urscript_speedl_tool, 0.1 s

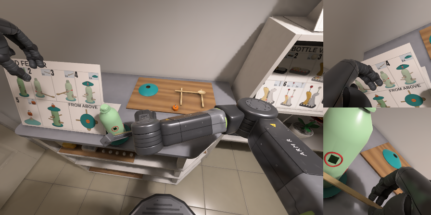R -77 443 272, -4 99 15, -21 -16 97, 6, tips 15 36 124, 24 57 125, 6 58 125, -10 42 57, -22 41 53. L -317 163 267, 0 100 0, 23 0 -97, 40, tips 15 -19 124, 24 -75 126, 7 -74 125, -10 -40 66, -21 -39 59. Base. Camera 506, 0 75 66, 100 0 0

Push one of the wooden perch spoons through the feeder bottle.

speedl(in_tool([0.001, -0.014, -0.002, 0.00, -0.01, 0.04]), a=5) # right
rq_move(255) # right
set_thumb([0.000, 0.000, 0.000]) # right
set_index([0.000, 0.000, 0.000]) # right
set_middle([0.000, 0.000, 0.000]) # right
set_ring([0.000, 0.000, 0.000]) # right
set_little([0.000, 0.000, 0.000]) # right
speedl(in_tool([0.000, 0.000, 0.000, 0.00, 0.00, 0.00]), a=5) # left
rq_move(149) # left
set_thumb([0.000, 0.000, 0.000]) # left
set_index([0.000, 0.000, 0.000]) # left
set_middle([0.000, 0.000, 0.000]) # left
set_ring([0.000, 0.000, 0.000]) # left
set_little([0.000, 0.000, 0.000]) # left
set_base([0.000, 0.000, 0.00])
